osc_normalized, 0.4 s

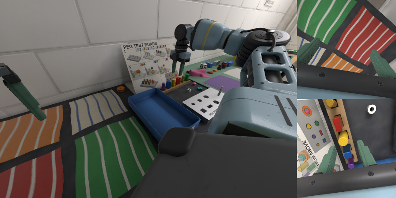R 408 -668 116, 0 0 -100, -93 37 0, 46. L 433 -2 239, 0 0 -100, 0 100 0, 110. Base. Head -54 37. Camera 199 -71 368, 46 -65 -60, -81 -58 0

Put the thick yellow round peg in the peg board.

[0.056, 0.017, -0.047, -0.007, -0.002, 0.060, 0.17, 0.000, 0.000, 0.000, 0.000, 0.000, 0.000, -1.00, 0.000, 0.000, 0.000, 0.000, 0.000]
